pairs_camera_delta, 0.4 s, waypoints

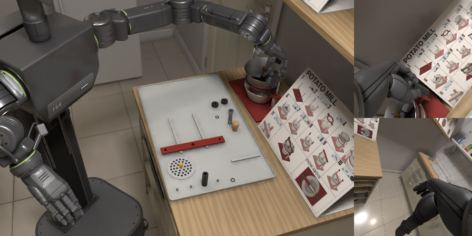R -257 190 792, -1 71 70, 84 39 -38, 81, tips 13 -10 103, 18 89 104, 3 90 105, -11 90 102, -24 88 86. L 342 -158 1231, 2 72 69, -100 7 -4, 12, tips 13 -28 104, 20 -52 105, 5 -53 105, -8 -36 47, -18 -35 42. Base. Camera 1012, 0 -71 -70

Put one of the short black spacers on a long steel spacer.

R: position x=+0 y=+0 z=+0 | L: position x=+46 y=-37 z=+49 rotation rx=+0.1 ry=-2.4 rz=-2.9 grip=-12 thumb thumb_x=+1 thumb_y=-15 thumb_z=-5 index index_x=-1 index_y=+6 index_z=-2 middle middle_x=+0 middle_y=+8 middle_z=-3 ring ring_x=+0 ring_y=+0 ring_z=+0 little little_x=+0 little_y=+0 little_z=+0 | base forward=+0 left=+0 turn_left=+0.0
